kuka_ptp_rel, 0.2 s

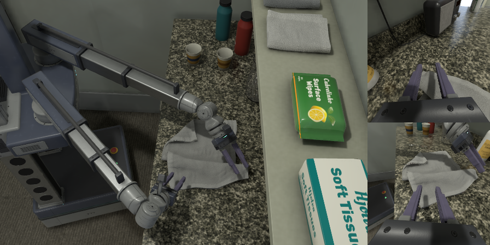R joints 63 125 125 56 -111 76, 471 -589 72, 52 68 -52, 79 -61 0, 34. L joints -46 199 225 32 -38 141, 704 -608 72, 32 -79 -52, -93 -37 0, 34. Torso joints 587. Camera 364 -1160 1174, 14 58 -80, 97 -25 -1

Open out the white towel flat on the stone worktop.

R: PTP_REL {A1 0.05, A2 0.2, A3 0.2, A4 -0.07, A5 -0.03, A6 -0.06}
L: PTP_REL {A1 0.00, A2 0.0, A3 0.0, A4 -0.08, A5 -0.06, A6 0.06}
SET_torso({t1 -5.1})
